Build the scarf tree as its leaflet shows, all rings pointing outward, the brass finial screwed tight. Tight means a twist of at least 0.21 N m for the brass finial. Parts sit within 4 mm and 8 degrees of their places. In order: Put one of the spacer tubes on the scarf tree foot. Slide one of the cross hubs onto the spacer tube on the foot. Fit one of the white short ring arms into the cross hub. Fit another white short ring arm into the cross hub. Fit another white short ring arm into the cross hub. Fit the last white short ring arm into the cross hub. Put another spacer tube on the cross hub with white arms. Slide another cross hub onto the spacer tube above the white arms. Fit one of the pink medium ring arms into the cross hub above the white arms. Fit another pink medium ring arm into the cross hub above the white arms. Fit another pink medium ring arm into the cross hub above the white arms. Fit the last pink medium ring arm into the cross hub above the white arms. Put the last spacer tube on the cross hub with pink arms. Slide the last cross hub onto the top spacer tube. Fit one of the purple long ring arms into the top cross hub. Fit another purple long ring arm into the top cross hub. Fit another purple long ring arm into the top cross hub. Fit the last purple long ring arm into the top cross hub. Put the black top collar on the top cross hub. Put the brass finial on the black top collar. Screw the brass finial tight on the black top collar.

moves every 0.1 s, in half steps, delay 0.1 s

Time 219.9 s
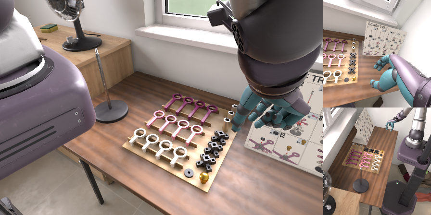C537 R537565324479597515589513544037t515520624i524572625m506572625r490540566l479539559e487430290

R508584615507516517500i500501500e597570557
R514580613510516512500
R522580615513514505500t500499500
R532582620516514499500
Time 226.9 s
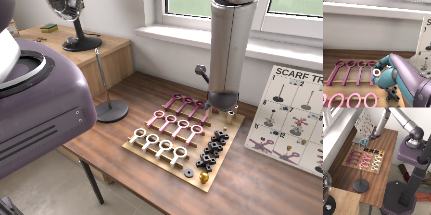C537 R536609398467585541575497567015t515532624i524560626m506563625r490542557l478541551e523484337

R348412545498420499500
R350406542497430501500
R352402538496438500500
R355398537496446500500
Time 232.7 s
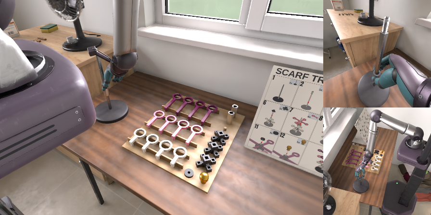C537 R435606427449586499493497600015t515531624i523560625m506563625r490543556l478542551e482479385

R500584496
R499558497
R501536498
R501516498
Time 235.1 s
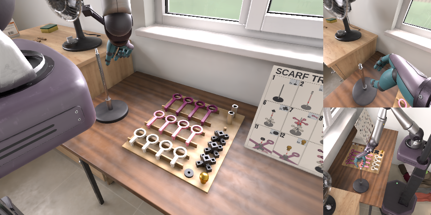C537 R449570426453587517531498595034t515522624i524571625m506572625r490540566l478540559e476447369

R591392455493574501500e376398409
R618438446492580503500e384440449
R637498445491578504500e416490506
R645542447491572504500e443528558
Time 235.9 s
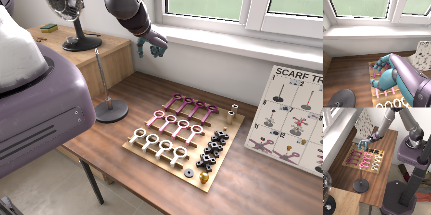C537 R488566410474588539590508543034t515522624i524571625m506572625r490540566l479539560e449435365

R616604423493572501500e405684636
R609602415494578499500e395708617
R601598406495586497500e390718590
R592592397496592495500e420696560
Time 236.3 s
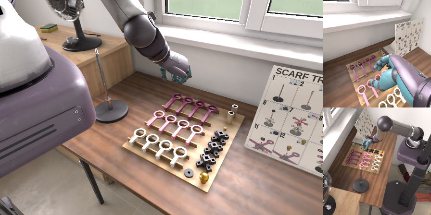C537 R507583398489589543599511502034t515522624i524571625m506572625r490540566l479539560e437461387

R577586387495598493500e452654536
R563580382493602492500e493606521
R547574378492604494500e530562516
R541568377489604494500
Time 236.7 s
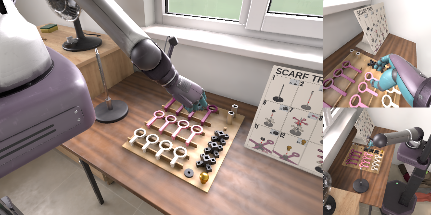C537 R521597380516590540585508448034t515522624i524571625m506572625r490540566l479539560e428488396

R536564379488602496500e627498507
R532562386488596498500e669486495
R529568405489580499500e676496486
R523576429492562498500e657516480
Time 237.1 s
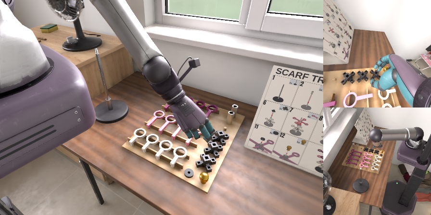C537 R527608359535592519542503409034t515522624i524571625m506572625r490540566l479539560e445490397

R516576456496538500500e613536482
R507566477497520501500e573542486
R503542490e535530493
Re518514496
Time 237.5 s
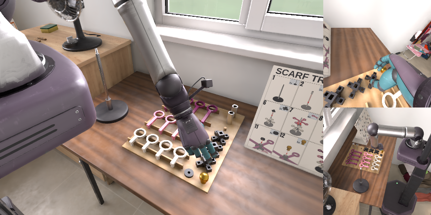C537 R530620352538592508521500402034t515522624i524571625m506572625r490540566l479539560e466494394

hold
hold
hold
hold
hold
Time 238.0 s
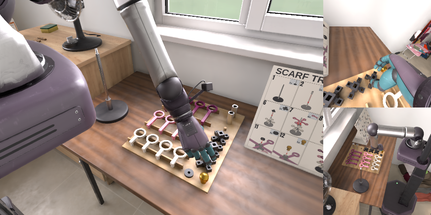C537 R530621352538592508520500402034t515522624i524571625m506572625r490540566l479539560e469496394

R501514498e508516497
R500530500500498500500e510526498
R500540500e515534497
R500538500e510534498
R499528497e508526497
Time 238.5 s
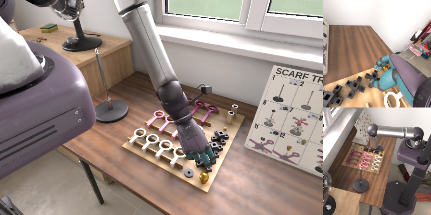C537 R530625352538592508521500402034t515522624i524571625m506572625r490540566l479539560e470499393

Re503514499
hold
hold
hold
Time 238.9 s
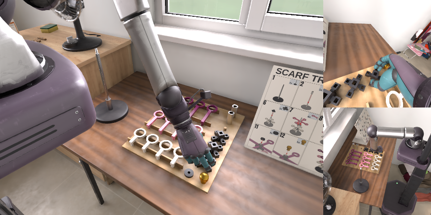C537 R530629352538592508521500402034t515522624i524571625m506572625r490540566l479539560e471503393

Rt500505500i500495500m500495500
hold
Ri500495500m500495500
Rt500504500i500495500m500495500
Rt500504500i500495500m500495500
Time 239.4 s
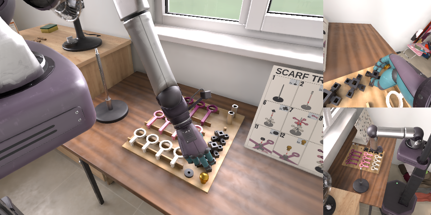C537 R530629352538592508521500402024t515527624i524566625m506566625r490540566l479539560e471503393

Rt500504500i500495500m500495500
Rt499499500i500499500m500494500
Rt500504499i500498499m500498499r500500499
Rt500510497i499496498m500497498r500500497l500501498
Rt501517495i499493498m499496497l500500497
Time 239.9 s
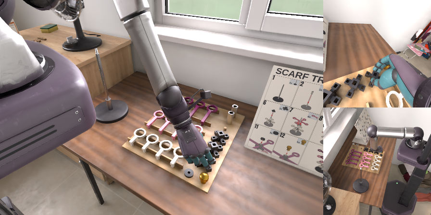C537 R530629352538592508521500402020t515527625i524562625m507561626r490540566l479539560e471502393

Rm499494497r500500497l501500497
Rr500500497l501500497
Rt502513496m500493497
Rr499500497l500500498
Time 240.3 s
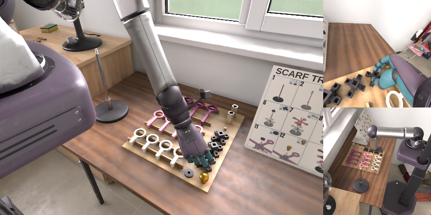C537 R530629352538592508521500402017t515530624i524562625m506562625r491540562l479539556e471503393

R501498498i499493498r499500497l500500498
hold
R501486498r500501497l500501498
R499464497
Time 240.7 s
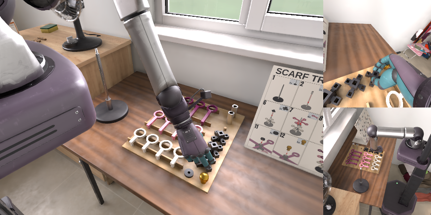C537 R530629352538592508521500402017t515530624i524562625m507562625r490540559l479539554e471502393

R490440506497492501500
R474422520493480505500r500501499l500501499
R451410542484462510500
R429404562476446512500
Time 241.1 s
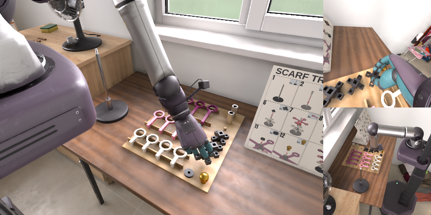C537 R528619354536593508528498404017t515530624i524562625m507562625r490541557l478541552e468495394

R412400578469434511500r500501499l500501499e385402501
R403398587466424509500e362404492
R397396591469420504500
R394398592470416500500
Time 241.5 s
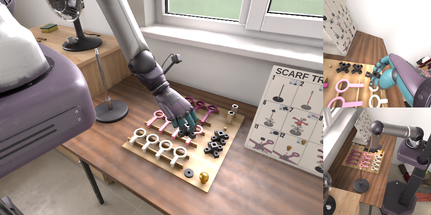C537 R513602367527596504562486423015t516531624i524559625m506562625r490542556l478542551e450478394

R391398592477412497500
R390402594482410495500e346420432
R390406594491408495500
R390412591496408498500t499512497i499497499m499492497r499501499
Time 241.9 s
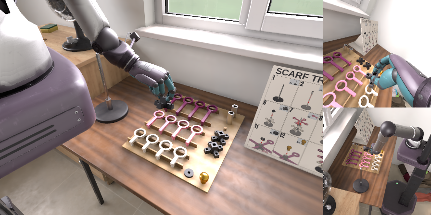C537 R495585383527596504591477466014t517531623i524559625m506563625r490542556l478542551e425463386

R395418590504410502500
R399424585506412505500
R407432580508418511500
R411440576510420516500
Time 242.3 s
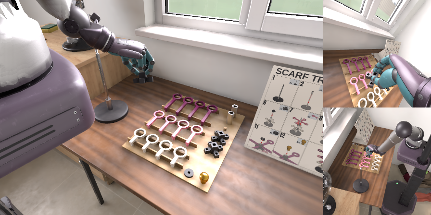C537 R477571400520596518596478516014t516532624i523559625m505563625r489543556l478542551e405451371

R418446572510424521500
R422452572510426523500
R427454571508430524500
R431456568507432526500t498511497
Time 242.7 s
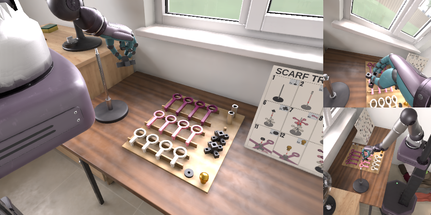C537 R462563412499597526582486555014t516532624i523559625m505563625r489543556l478542551e415437362

R437458564504436527500
R442462560502440526500
R453466552500448522500
R464472540500458518500
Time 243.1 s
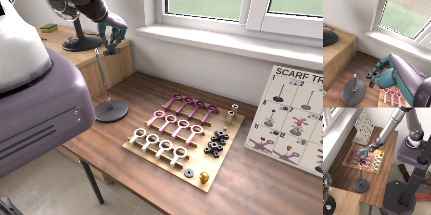C537 R450557423475594522558496582014t515532624i523559625m505563625r489543556l478542551e437429357

R477480527500472513500
hold
hold
hold
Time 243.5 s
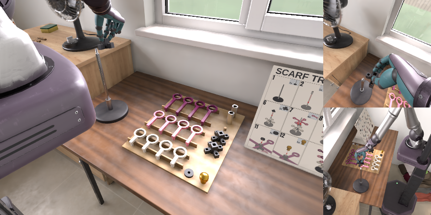C537 R446553428466592517544500590014t515532624i523559625m505563625r489543556l478542551e450428355

R501498498
hold
hold
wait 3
R489498494510498503500
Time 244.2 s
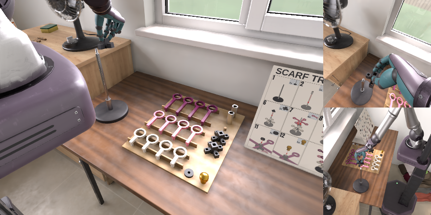C537 R446553428465592517544500590014t515532624i523559625m505563625r489543556l478542551e451428355

R478496491519496507500t498511497m500491496
R463496488528494512500
R457496487533492515500
R461502489529494513500
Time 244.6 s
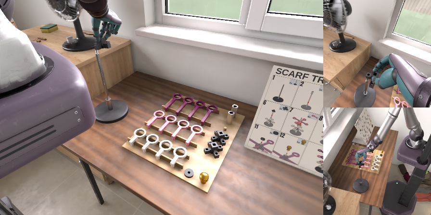C537 R442553427461588526542492590014t515531624i523559624m505563625r489543556l478542551e452428356

R472508490522496509500
R485516494i500498499
R492522494
R497524496e498522530
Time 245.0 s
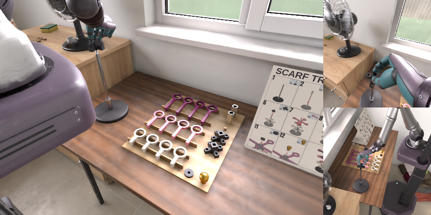C537 R437554427456583535541483590014t514531624i523559624m506563625r489543556l478542551e454432362

R499524497e497522528
R499524497e500522527
R502526496e501524528
R502536496e504534536
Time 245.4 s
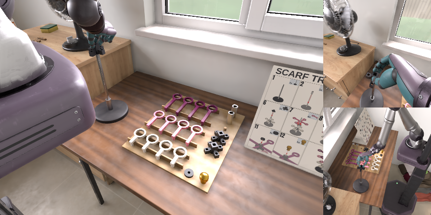C537 R436559427456583535541483590014t514531624i523559624m506563625r489543556l478542551e454436366

R502550496e505546547
R501574498e507570565
R501594498e511590575
R502608496e510608580
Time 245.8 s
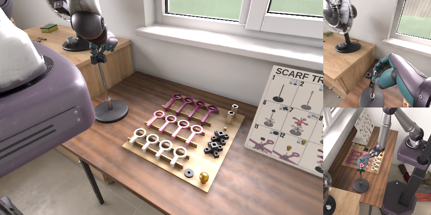C537 R436568427456583535541483590014t515531624i523559624m506563625r489543556l478542551e454443374

R500614496e510616577
R500614496e507620569
R500614496e505622559
R500614496e504622549
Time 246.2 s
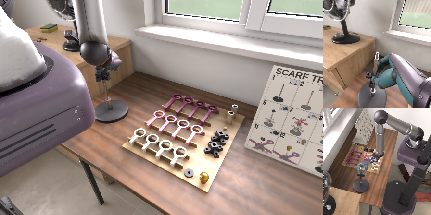C537 R437587427456583535541483590014t515531624i523559624m506563625r489543556l478542551e456462387

R500612496e504618540
R500598496e500606530
R500580496e501584521
R500554496e498558512
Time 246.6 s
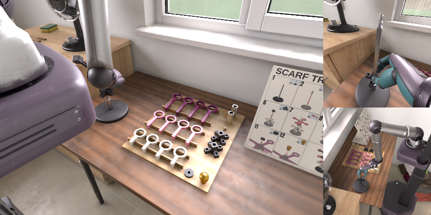C537 R437606427456583535541483590014t515532624i523560624m506563625r489543556l478542551e457482394

R500532496
R499516497
R501506498500500500500i500497500m500490496
hold
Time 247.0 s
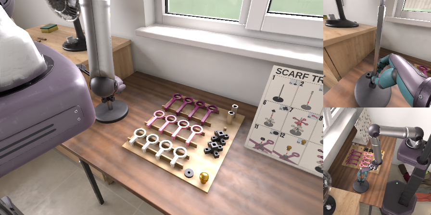C537 R437611427456582536541483590014t516532624i523560624m506563625r489543556l478542551e457489396

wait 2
R499500497t498506498i499499499m500495498
R499496497t499500500i499500500m500499500
R499494497t500498500i500502500m500502500
Rt500496500i501504500m500504500
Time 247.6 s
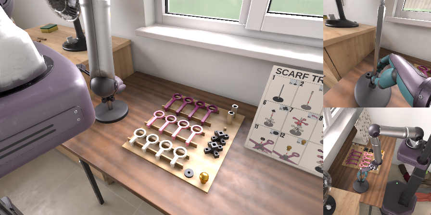C537 R437611427456582535541483590016t516531624i523560625m506564626r489543556l478542551e457489396

R499492497t500494500i501508500m500506499r500499502l500499501
R502490496t499495500i500508500m500505500r501497503l501498505
R515476492m500502500r500498506l500499503
R532462485500498500500i500502500r500499504l501498506
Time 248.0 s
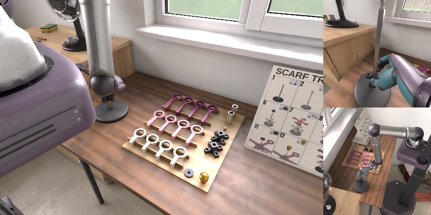C537 R437610426456583535541483590028t515525624i524568625m506570625r490541558l478540554e457488395

R557446469497486496500r500500503
R573440450491470491500r500501504l501499504
R582446425484442483500e539414464
R581458405478420477500r500500502e530422464
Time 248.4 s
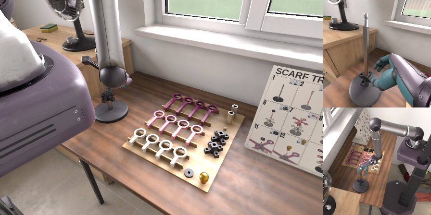C537 R446602421455585529531485594029t515524624i524569625m506569625r490541563l479539558e462480393

R585478389476404476500r500500502l500500501e525446473
R590494378476398476500
R587516372482396473500r500499501
R573534371492398469500
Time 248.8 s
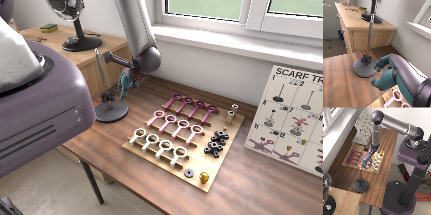C537 R460599402462592494477496597029t515524624i524569625m506569625r490541566l478539560e467470387

R543552378509404464500
R514566390524410463500
R495580410532426469500
R489590429530442477500e515588519
